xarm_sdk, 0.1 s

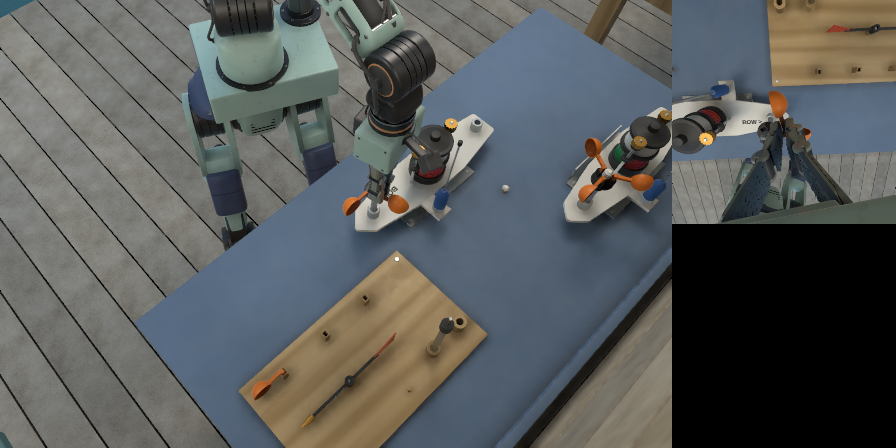R 432 125 220, 0 -2 -100, 61 -79 1, 7. Base. Camera 867 -96 1004, -45 15 -88, 31 95 0
arm.set_servo_cartesian([431.5, 125.3, 220.0, 179.2, 0.4, 37.8])
arm.set_gripper_position(41)
base.move(0.0, 0.0, 0.0)

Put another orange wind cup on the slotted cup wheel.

arm.set_servo_cartesian([406.8, 149.6, 215.3, 179.6, 0.0, 51.1])
arm.set_gripper_position(0)
base.move(0.0, 0.1, 0.0)
